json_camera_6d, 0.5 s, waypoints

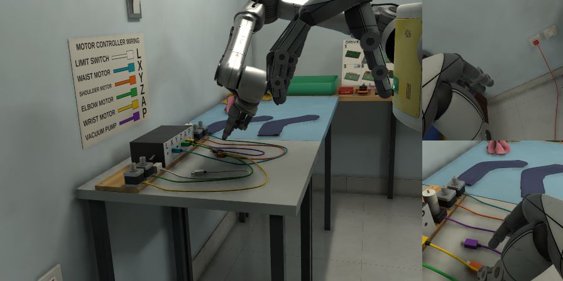R 50 -23 1354, -43 82 39, 33 -26 91, 15, tips 15 29 134, 16 73 136, 7 47 78, -11 43 71. L 145 -63 536, 6 97 25, 99 -3 -14, 104, tips 9 10 133, 25 -112 135, 7 -113 135, -11 -113 131. Base. Camera 403, -6 -97 -25
{"right": {"position": [0.050, -0.023, 1.354], "rotation": [-0.841, -0.517, 0.163, 0.335, -0.259, 0.906], "gripper": 0.015, "thumb": [0.015, 0.029, 0.134], "index": [0.016, 0.073, 0.136], "middle": [0.007, 0.047, 0.078], "ring": [-0.011, 0.043, 0.071]}, "left": {"position": [0.145, -0.063, 0.536], "rotation": [0.124, -0.259, 0.958, 0.990, -0.029, -0.136], "gripper": 0.104, "thumb": [0.009, 0.010, 0.133], "index": [0.025, -0.112, 0.135], "middle": [0.007, -0.113, 0.135], "ring": [-0.011, -0.113, 0.131]}, "base": [0.000, 0.000, 0.000]}

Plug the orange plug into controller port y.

{"right": {"position": [0.103, -0.017, 1.349], "rotation": [-0.843, -0.511, 0.168, 0.339, -0.262, 0.903], "gripper": 0.016, "thumb": [0.015, 0.028, 0.134], "index": [0.016, 0.072, 0.136], "middle": [0.007, 0.047, 0.079], "ring": [-0.011, 0.043, 0.071]}, "left": {"position": [0.145, -0.063, 0.536], "rotation": [0.124, -0.258, 0.958, 0.990, -0.027, -0.135], "gripper": 0.104, "thumb": [0.009, 0.010, 0.133], "index": [0.025, -0.112, 0.135], "middle": [0.007, -0.113, 0.135], "ring": [-0.011, -0.113, 0.131]}, "base": [0.000, 0.000, 0.000]}
